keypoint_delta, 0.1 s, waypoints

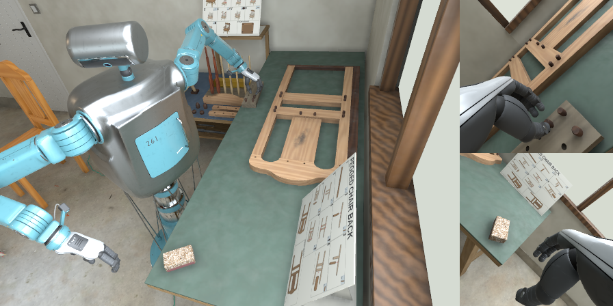R -457 729 419, 0 100 0, 97 0 -25, 64, tips 15 7 124, 21 86 125, 5 86 125. L 31 824 1462, 0 100 0, -95 0 31, 21, tips 15 -29 124, 24 -65 125, 6 -64 125. Base. Camera 896, -8 65 75, 99 13 0

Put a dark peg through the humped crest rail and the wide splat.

R500500500496500501505499498t499500500i500500500m500501500 L499505503495500502504500500t500500499m500500499 B500501500
